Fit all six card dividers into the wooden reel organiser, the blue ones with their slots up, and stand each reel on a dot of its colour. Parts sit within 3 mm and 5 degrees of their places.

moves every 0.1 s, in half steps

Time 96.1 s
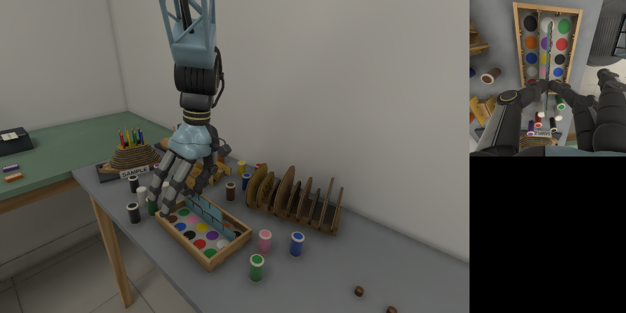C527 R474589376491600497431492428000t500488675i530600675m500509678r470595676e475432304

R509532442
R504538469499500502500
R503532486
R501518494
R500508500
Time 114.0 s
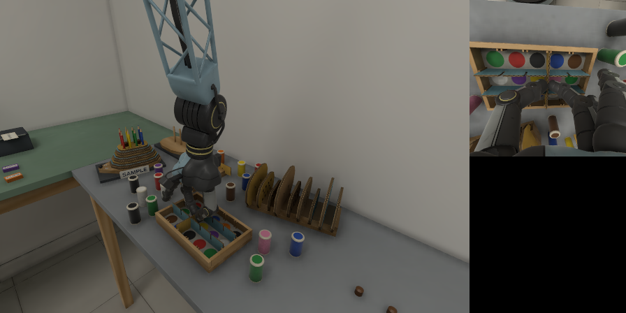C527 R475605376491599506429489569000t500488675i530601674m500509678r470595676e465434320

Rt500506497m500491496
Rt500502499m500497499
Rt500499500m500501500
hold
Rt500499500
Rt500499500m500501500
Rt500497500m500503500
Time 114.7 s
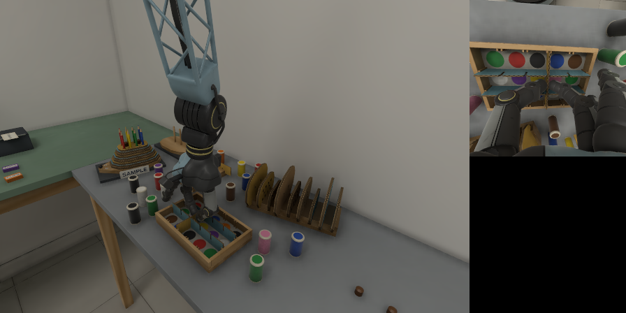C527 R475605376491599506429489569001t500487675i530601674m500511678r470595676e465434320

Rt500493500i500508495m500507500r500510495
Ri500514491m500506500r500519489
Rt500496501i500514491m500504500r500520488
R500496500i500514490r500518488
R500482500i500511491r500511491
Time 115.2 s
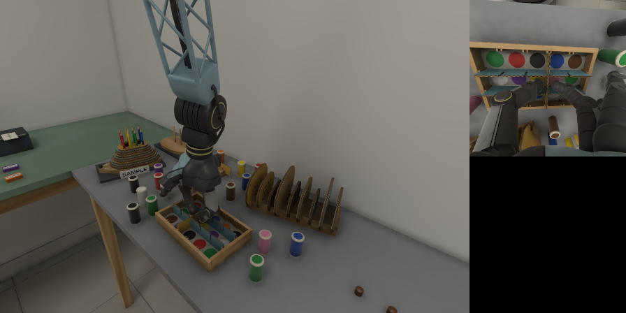C527 R475605376491599506429489569014t500480675i530614666m500517678r470614665e465433320

R502466501502498501500i500508493r500507494
R503458508502486501500r500503497
R504458520500474500500i500505496r500503497
R504464538498466499500r500503497
R505472552500462500500r500503497
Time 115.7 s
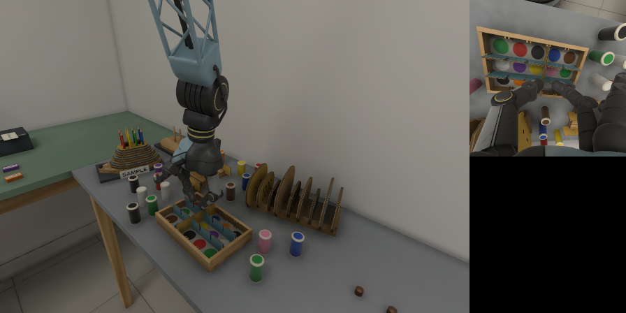C527 R475596380490599505419489558014t500480676i530623658m500518678r470619662e464429316

R509480563500462500500r500503497
R510486570500462500500r500506494
R508490573500462500500
R508492573500462500500
R510496574501462498500
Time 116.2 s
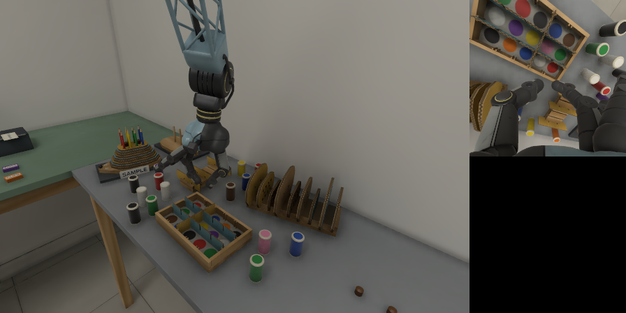C527 R477592397489599501404489527014t500480676i530625657m500518678r470619662e468437321

R510498574501462498500
R507500575503462499500
R510500574502464501500
R510500574501462498500
R510500574501462498500
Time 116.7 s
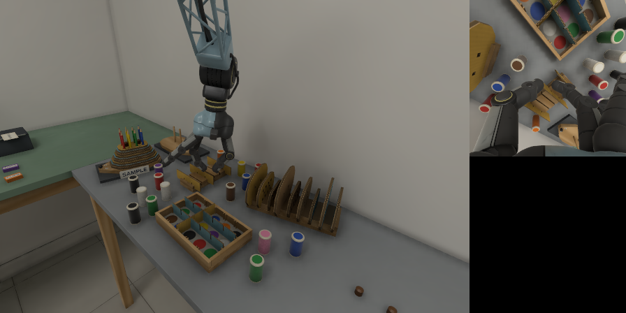C527 R480592416489599498401489494014t500480676i530625657m500518678r470619662e471449329

R508500573501462498500
R508502573503464499500
R508506573503462499500
R506506572501462498500
R509508567501462498500
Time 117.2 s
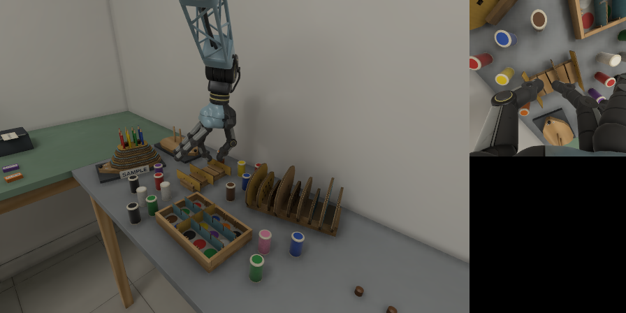C527 R482592433490599496407489464014t500480676i530625657m500518678r470619662e471464340

R507510562501464498500
R507516553502462501500
R506518546502462501500
R504522536503464499500
R503522526501468498500
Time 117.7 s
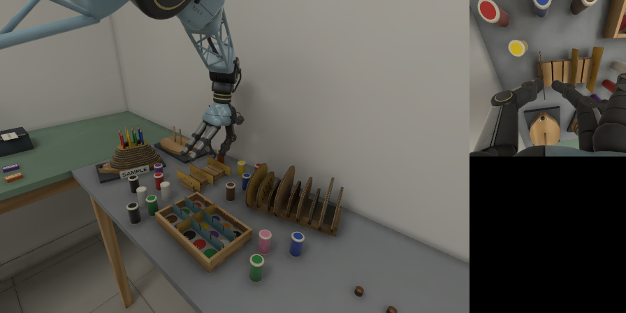C527 R484596447492599493424489435014t500480676i530625657m500518678r470619662e469479349

R499522515501480498500
R501520507
R501512503
hold
hold
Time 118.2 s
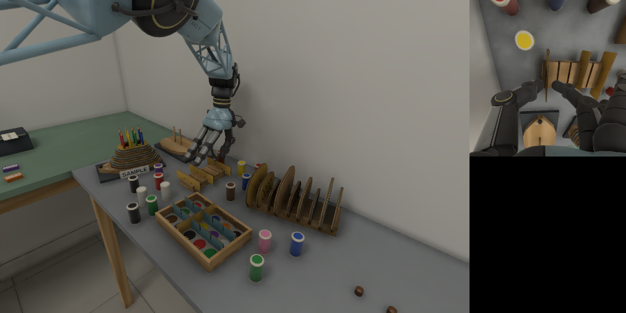C527 R484600450493599493433490427014t500480676i530625657m500518678r470619662e468483351

hold
hold
Rt500503500m500497500
Rt500503499i500499501m500496499r500505495
Rt500502500i500499500m500499500r500506495
Rm500499500
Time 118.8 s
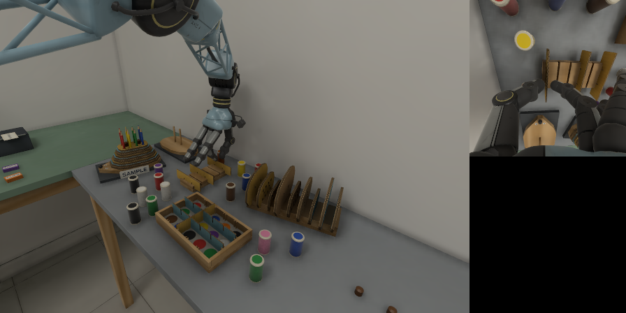C527 R484600450493600493432490427009t500482676i530624657m500515677r470619662e468483351

R501506498t500504498i500498502m500494498r500504497
R501518498t500501500i500501499m500500501r500503497
R501526498t500502499i500500501m500498499r500501499
R500526500t500499501i500500499m500502501
R500516500i500503497r500501499
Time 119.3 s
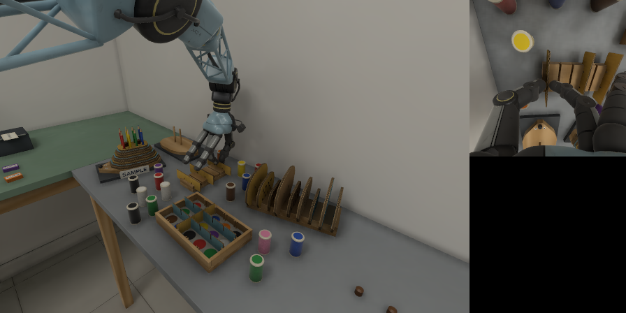C527 R484605449493599492432490427006t500484675i530623659m500513677r470624657e468486352

R500506500i500502498
R500500500
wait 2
Rt500504500m500497500
Rt500505500m500496500
Rt500505500m500496500
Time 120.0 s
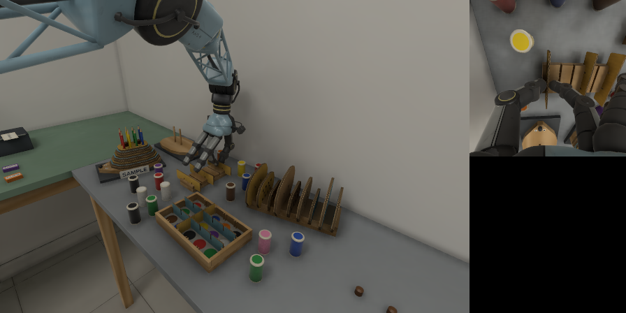C527 R484606449493600493432490427003t500485676i530625657m500512678r470625657e468486352

Rt500505500m500496500
R500490500t500501499m500498499
R500474500t500504498i500496503m500493497r500496503
R499454493500504500500t500507496i500493506m500487494r500493506
R499444479500508500500t500509496i500493506m500486494r500493506
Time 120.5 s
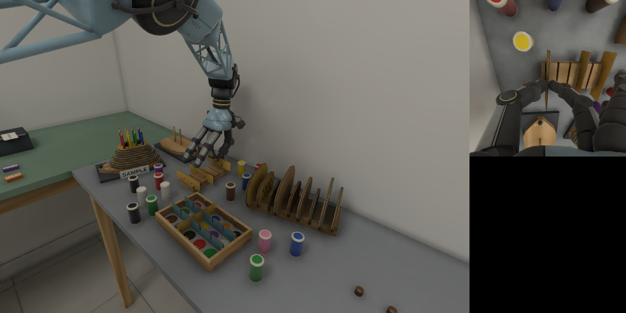C527 R484599449493600493431490428000t500488675i530620661m500510677r470620661e468483351

R500446464500518500500t500509496i500492506r500492506
R501456449502530501500i500492506r500492506
R499470435501538503500i500492506r500492506
R499478426501540503500i500492505r500492505
R498484423499540502500i500492505r500492505
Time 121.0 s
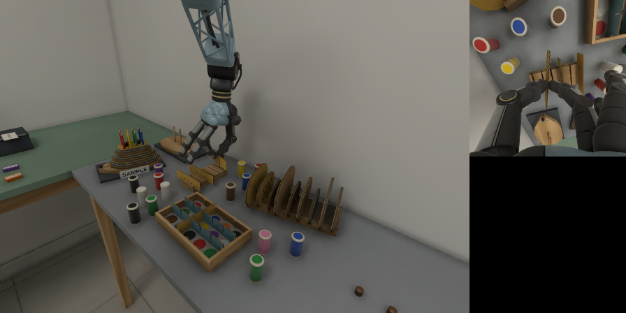C527 R484591434492600496414491450000t500488675i530608669m500509677r470608669e472464339

R498490423499540502500i500492505r500492505
R499494421499538502500i500492505r500492505
R500496420501538503500i500492504r500493504
R499498421501540503500
R499500421502540501500
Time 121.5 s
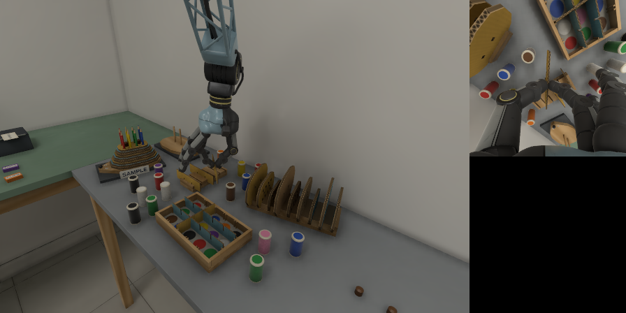C527 R483589414490599501402490483000t500488675i530597675m500509677r470599675e473448327

R496500422500538500500i500497501r500498501
R497498420499538502500
R497498420499540502500
R500500420500540500500
R499500421500540500500
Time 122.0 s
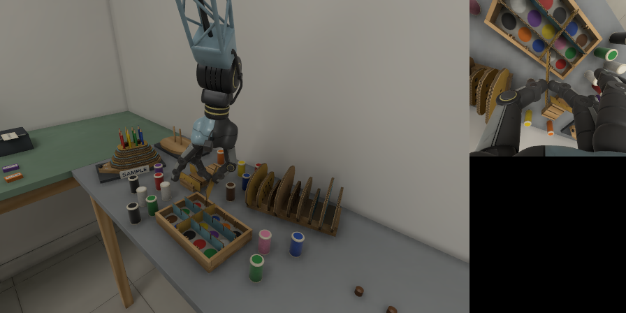C527 R483589394491599505402490518000t500488675i530595676m500509677r470597676e470435316

R496500422502540501500
R497502425502538501500
R499504426500538500500
R497506434500538500500
R497508443500540500500
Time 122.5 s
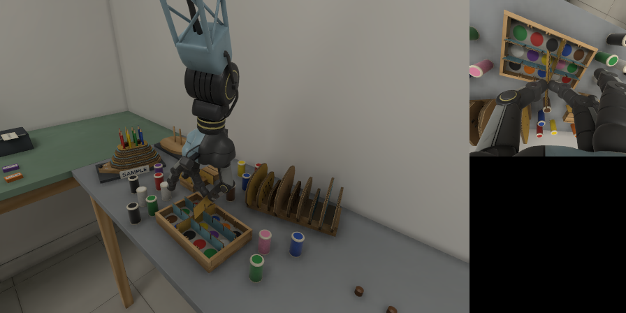C527 R482591376493599509414490550000t500488675i530595676m500509677r470597676e466426309

R497508452500540500500
R498510459500538500500
R499514470500530500500
R499518479
R500514491
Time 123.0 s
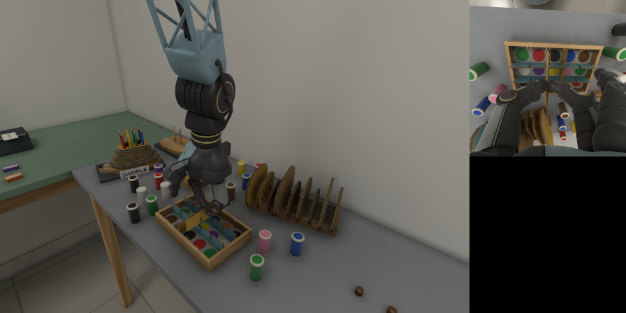C527 R482594368496599511429490569000t500488675i530595676m500509677r470597676e463423308

hold
hold
hold
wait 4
R502512501
R501524503
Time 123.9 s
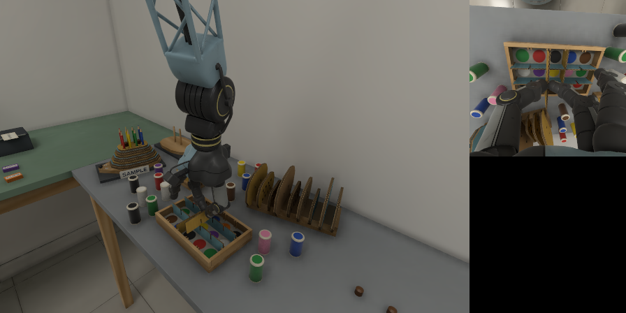C527 R482596368496599510428490569000t500488675i530595676m500509677r470597676e464424309

R501526503
R499516502
R499506502
R497504501
R498504504
